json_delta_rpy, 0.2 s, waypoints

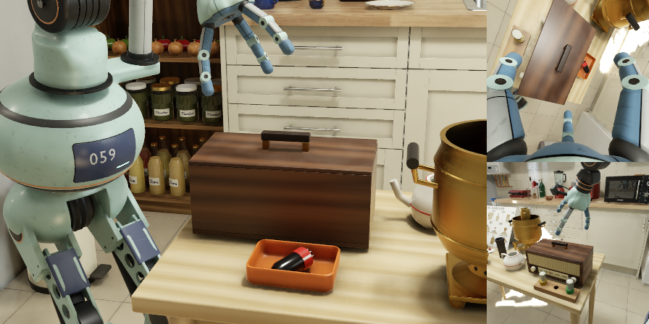R 402 64 987, 50 7 -86, 46 -86 20, 142, tips 0 -82 146, 71 41 146, -71 41 147. Base. Camera 1137 -675 1209, -67 65 -35, 70 71 -3

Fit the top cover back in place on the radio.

{"done": true}
